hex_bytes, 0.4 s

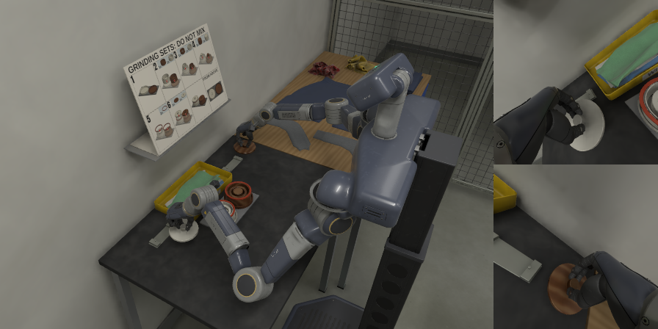R -3 1141 1572, 0 100 1, -87 0 50, 15, tips 16 31 124, 24 59 125, 7 62 125, -10 43 56, -22 41 51. L -217 1076 991, 0 100 1, 87 1 -49, 15, tips 15 -29 124, 23 -59 125, 6 -60 125, -10 -42 56, -22 -42 51. Base. Camera 1170, 0 63 78, 100 -1 0

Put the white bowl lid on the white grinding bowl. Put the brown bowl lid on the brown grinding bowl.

800800800800800800FFB8008008008008008008008008008008008008008008009C58E57AA800800800FFA80080080080080080080380F7F38057F27F1800800800800800800
